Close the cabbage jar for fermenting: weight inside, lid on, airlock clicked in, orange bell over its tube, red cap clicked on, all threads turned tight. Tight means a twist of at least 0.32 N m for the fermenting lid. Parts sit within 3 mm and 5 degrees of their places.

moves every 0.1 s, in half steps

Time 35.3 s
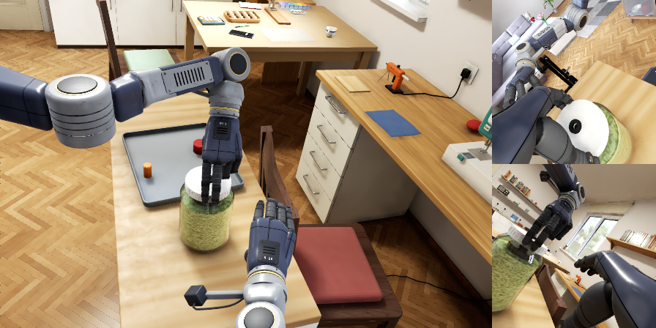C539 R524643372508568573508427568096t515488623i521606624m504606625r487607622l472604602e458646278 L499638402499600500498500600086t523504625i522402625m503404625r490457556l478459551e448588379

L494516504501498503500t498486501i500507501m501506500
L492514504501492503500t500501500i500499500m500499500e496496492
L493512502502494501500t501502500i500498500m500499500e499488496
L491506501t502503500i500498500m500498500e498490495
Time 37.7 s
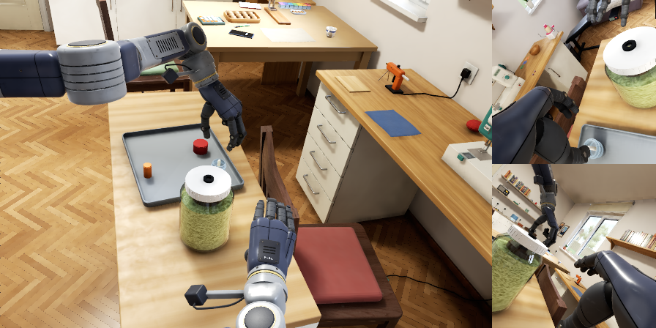C539 R524643372508568573508427568096t515488623i521606624m504606625r487607622l472604602e458647278 L502641445500600499411500545053t515487624i524419625m506419625r490460566l478461560e449578393

L500562540501470498500e507534517
L501560528501480498500e504534512
L499546515503490499500e504528512
L498528506
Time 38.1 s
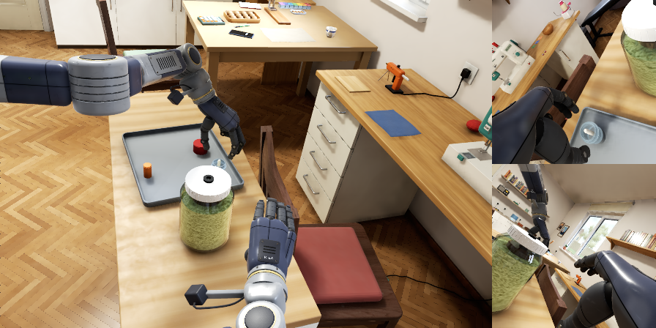C539 R524643372508568573508427568096t515488623i521606624m504606625r487607622l472604602e458646278 L503653451500600499405500530053t515487624i524419625m506419625r490460566l478461560e450585395

L496514499
L496504499500500500500
hold
hold
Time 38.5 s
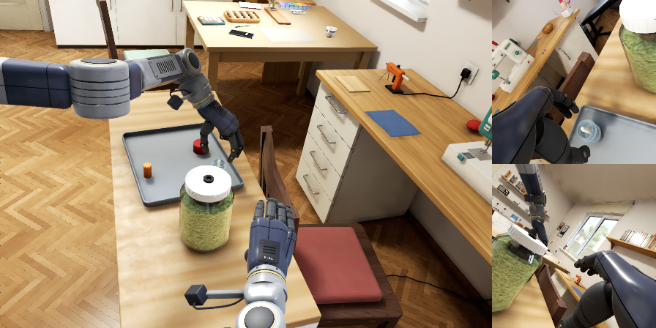C539 R524643372508568573508427568096t515488623i521606624m504606625r487607622l472604602e458647278 L503656451500600500405500530053t515487624i524419625m506419625r490460566l478461560e450586395

L503508499
L505522498
L503536499
L498542499
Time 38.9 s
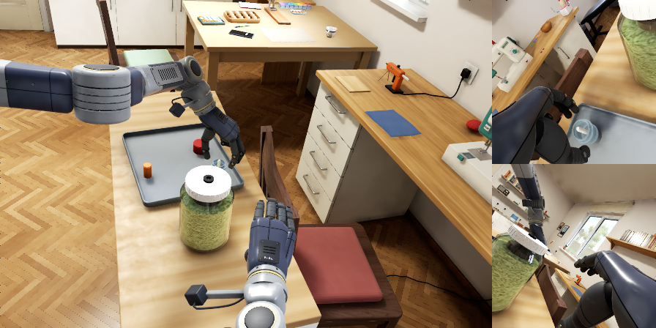C539 R524643372508568573508427568096t515488623i521606624m504606625r487607622l472604602e458647278 L504660451500600500405500530053t515487624i524419625m506419625r490460566l478461560e450589396

L498536499
L498526499
L496514501e500506506
Le501498509
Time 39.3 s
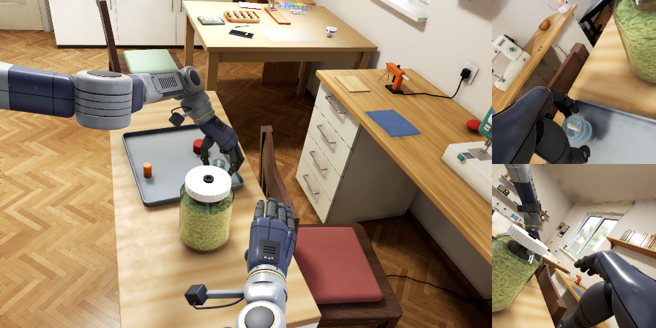C539 R524643372508568573508427568096t515488623i521606624m504606625r487607622l472604602e458646278 L504667451500600500405500530053t515487624i524419625m506419625r490460566l478461560e450592397

hold
L498498499
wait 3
L499500497
hold
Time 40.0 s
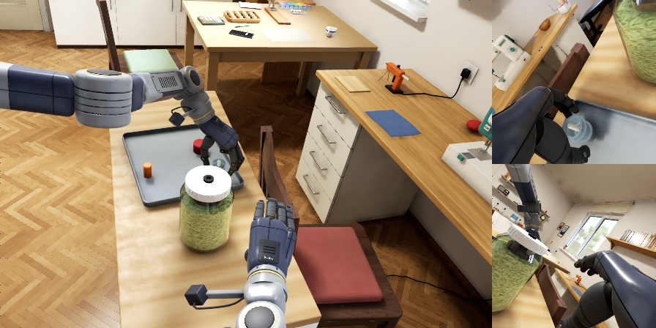C539 R524643372508568573508427568096t515488623i521606624m504606625r487607622l472604602e458647278 L504667451500600500405500530053t515487624i524419625m506419625r490460566l478461560e450592397

hold
hold
Lt500494500i500505500m500505500
hold
Li500505500m500505500
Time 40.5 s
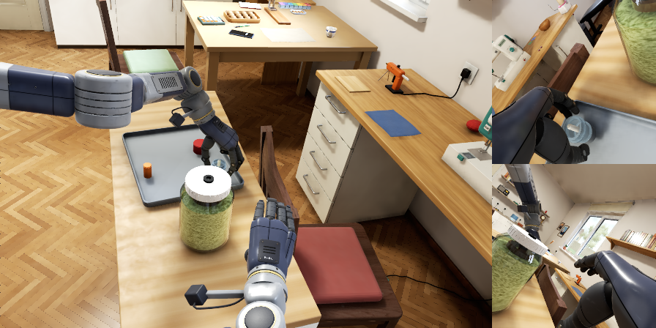C539 R524643372508568573508427568096t515488623i521606624m504606625r487607622l472604602e458647278 L504667451500600500405500530049t515485624i524421626m506421625r490460566l478461560e450592397

Lt500496500i500505500m500505500
Lt500497500i500505500m500505500
Lt500497500i500505500m500505500
Lt500497500i500505500m500505500
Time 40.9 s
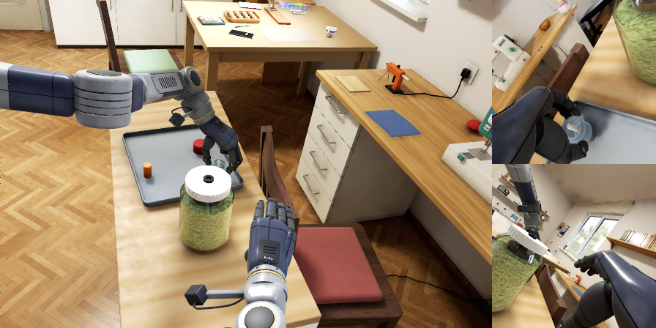C539 R524643372508568573508427568096t515488623i521606624m504606625r487607622l472604602e458647278 L504667451500600500405500530036t515480624i524428625m506428625r490460566l478461560e450592397

Lt500497500i500505500m500505500
Lt500497500i500505500m500505500
Lt500501500i500501500m500505500
Lt500496499i500503499m500502499
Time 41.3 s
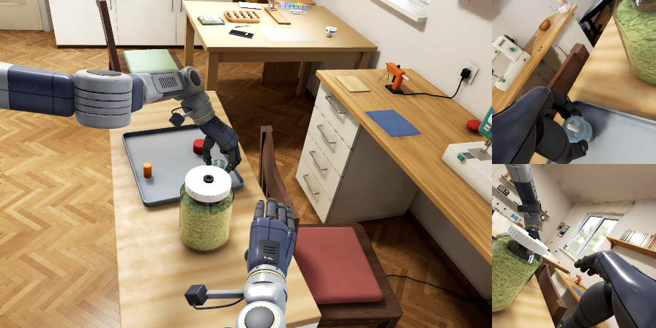C539 R524643372508568573508427568096t515488623i521606624m504606625r487607622l472604602e458647278 L504667451500600500405500530031t515479624i524432626m506433626r490460566l478461560e450592397

Lt501484497i499508498m500506498r500500497l500500498
Lt502474493i498512497m500509496l501500497
Lt502480495i498510497m500508496r500500497
L497492501t501480495i498512497m500510496r500500497l501499497
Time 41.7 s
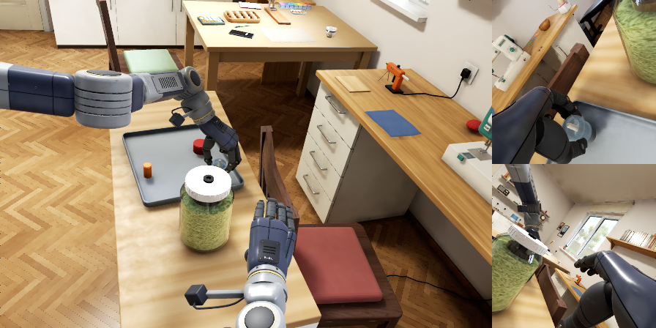C539 R524643372508568573508427568096t515488623i521606624m504606625r487607622l472604602e458647278 L504667451500600500405500530028t515476624i524433625m506434625r490460563l479461557e450592397

L497482501r500500497
L496464499t501479495l501500498
L497444497r500500497l500500498
L497426490500498500500t502478494i498512496m500511496l500500498e497458484
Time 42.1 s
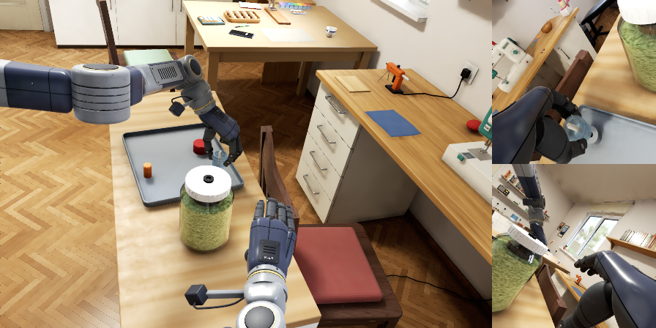C539 R524643372508568573508427568096t515488623i521606624m504606625r487607622l472604602e458647278 L504658450500600500405500530028t515476624i524433626m506434625r490460560l479460554e450588395

L494418476500496500500i498513496r500499497l500500498
L493416461500492500500t502477493l500499498
L491418448500490500500t502475493i498514496m499512496r500499498l500499498
L492418440500488500500t502474492e477450432
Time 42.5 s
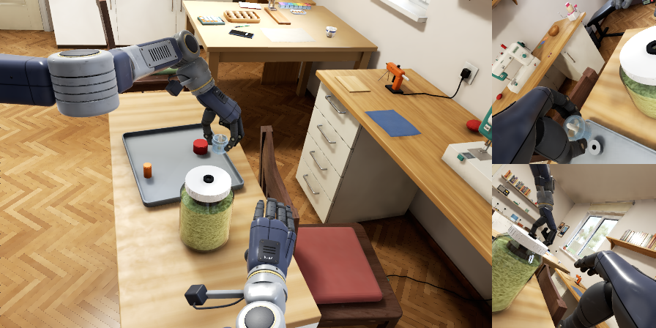C539 R524643372508568573508427568096t515488623i521606624m504606625r487607622l472604602e458646278 L503640441501600500403501524027t515476624i524433625m506434625r490459557l479459552e448578384

L489420436499488502500t503473491i498515495m499513495r499499499l500499499e473454433
L487426434499488502500l500499499e475492427
L490434428500486500500r500499499e475526421
L490444420500484500500e470540417
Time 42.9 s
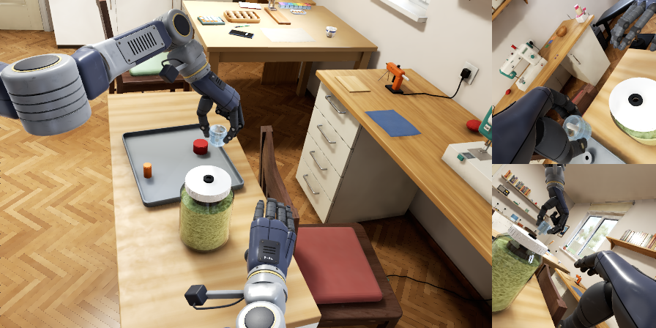C539 R524643372508568573508427568096t515488623i521606624m504606625r487607622l472604602e458647278 L501624426501600500401500513027t516476624i524433625m505434625r490458556l478458551e441575367

L487456412500484500500e463538419
L487474406500482500500e457542423
L485490405499482502500e448540424
L487508423497486501500
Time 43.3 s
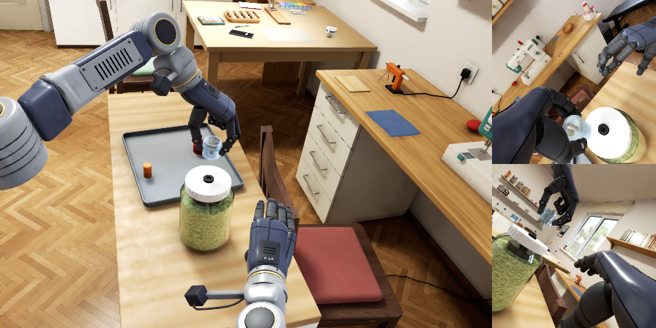C539 R524643372508568573508427568096t515488623i521606624m504606625r487607622l472604602e458646278 L499619408500600501400500502027t516475624i524433625m505434625r490458556l478458551e431583349

L493524455498490499500
L496530482
L497524497
L497512501
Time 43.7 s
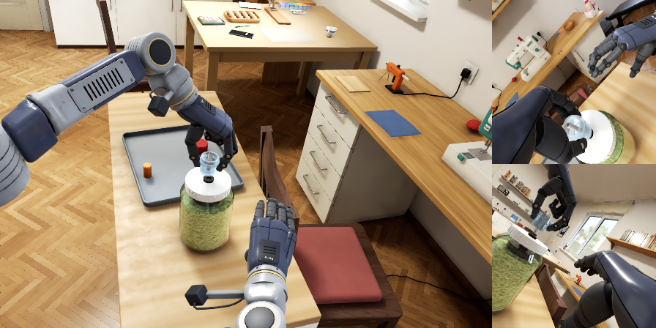C539 R525643372508568573508427568096t515488623i521606624m504606625r487607622l472604602e458646278 L498625401500600500400500497027t516475624i524433625m505434625r490458556l478458551e427588344

L497504501
hold
Lt501474492r499499500
hold
hold
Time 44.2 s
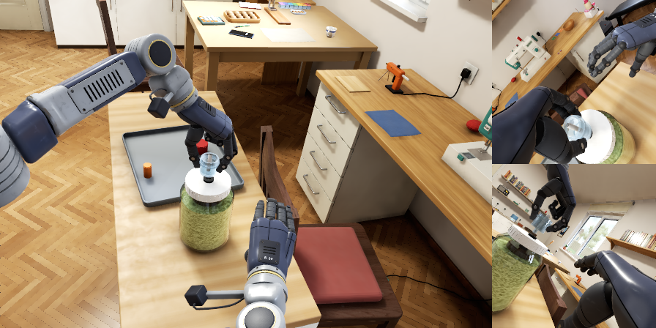C539 R524643372508568573508427568096t515488623i521606624m504606625r487607622l472604602e458646278 L498625401500600500400500497027t515476624i524433625m505434625r490457556l478458551e427588344

hold
L497498503
hold
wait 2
L497500503501500496500
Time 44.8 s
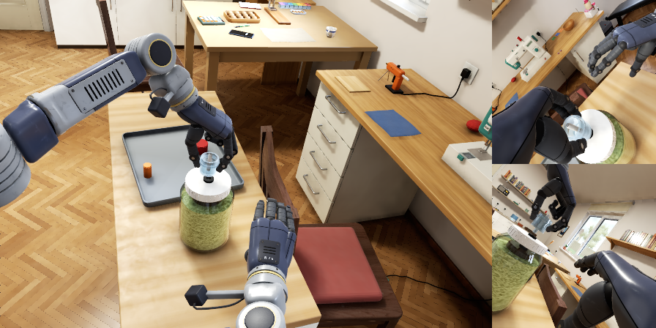C539 R524643372508568573508427568096t515488623i521606624m504606625r487607622l472604602e458646278 L498625401500600500400500497027t515476624i524433625m505434625r490457556l478458551e427588344

L497502503503500492500
L496510501
L496514501501500496500
L497512501
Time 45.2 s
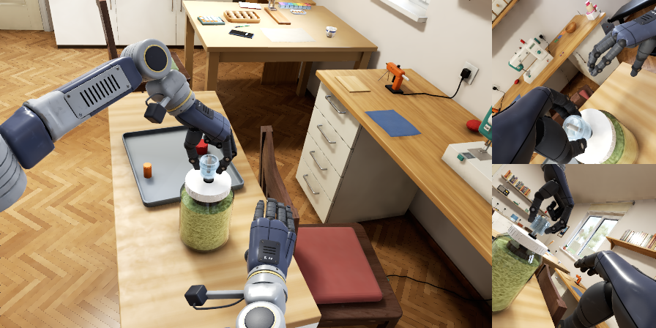C539 R524643372508568573508427568096t515488623i521606624m504606625r487607622l472604602e458646278 L498627402504600501400504497027t515476624i524433625m505434625r490457556l478458551e426591343

L497508501
L497504501
hold
hold
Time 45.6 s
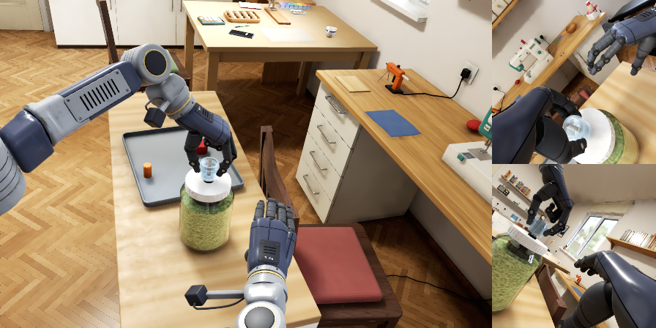C539 R525643372508568573508427568096t515488623i521606624m504606625r487607622l472604602e458646278 L498628402504600502400504497027t515476624i524433625m505434625r490457556l478458551e425592343

L497502501t503469489i497517495m500516494
L497506501t504464486i497520493m500518492
L497512501t504463485
L497516501e500502500
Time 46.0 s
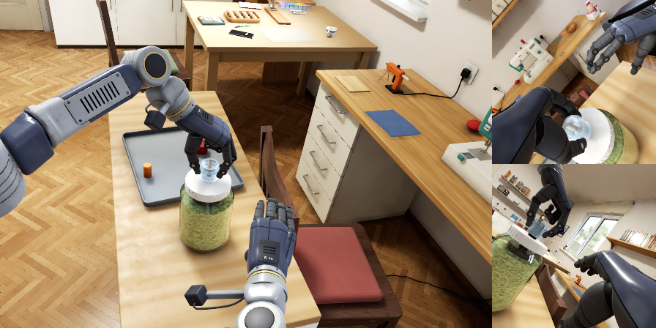C539 R524643372508568573508427568096t515488623i521606624m504606625r487607622l472604602e458646278 L498630402505600502400505497026t515475624i524433625m505434625r490457556l478458551e425592343

L496522501
L496528501
L497530501
L497530501
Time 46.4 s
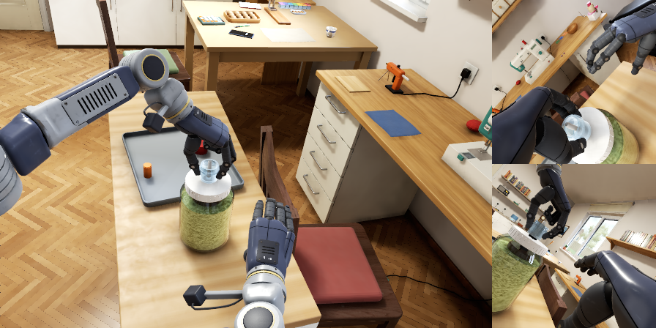C539 R524643372508568573508427568096t515488623i521606624m504606625r487607622l472604602e458646278 L498630402506600502400506497026t515475624i524434625m505434625r490457556l478458551e425592342

L497530501
hold
L497526501
L497520501
L497510501
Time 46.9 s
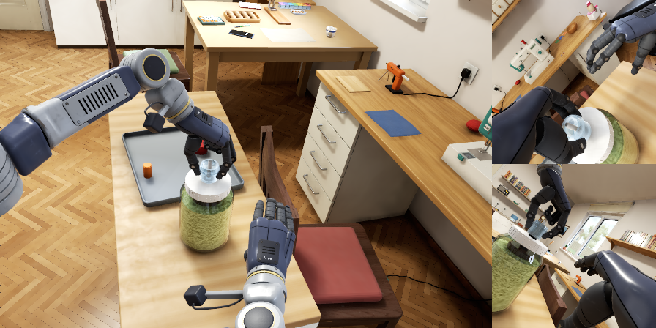C539 R524643372508568573508427568096t515488623i521606624m504606625r487607622l472604602e458646278 L498630402505600502400505497026t515475624i524434625m505434624r490457556l478458551e425592343

L496502501
L496498501
L496494501
hold
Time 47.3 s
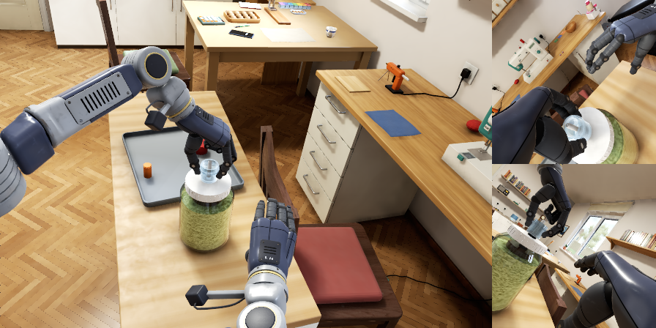C539 R525643372508568573508427568096t515488623i521606624m504606625r487607622l472604602e458646278 L498630402504600501400504497026t515476624i524434625m505434625r490457556l478458551e425592343

hold
Lt503471490i498515495m500514494
Lt501490498i499505499m500505499
Lt500501500i500499500m500499500
Lt500502500i500498500m500498500
Lt500503500i500497500m500497500
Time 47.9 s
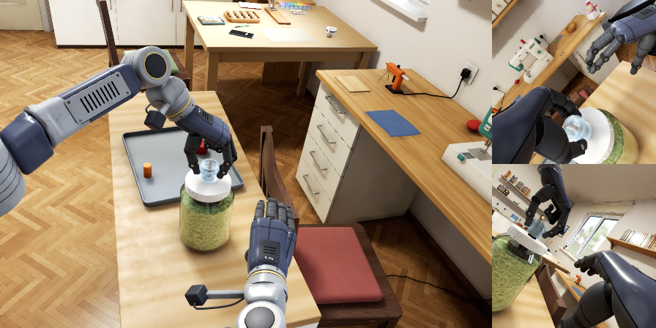C539 R525643372508568573508427568096t515488623i521606624m504606625r487607622l472604602e458646278 L498630402504600502400504497030t515477624i524432625m505433626r490457556l478458551e425592342

Lt500504500i500497500m500496500
Lt500510500i499488500m500488500r500502503l500502504
Lt500507500i499490500m501490500r501503504l500501503
Li499493500r500502507l501502506
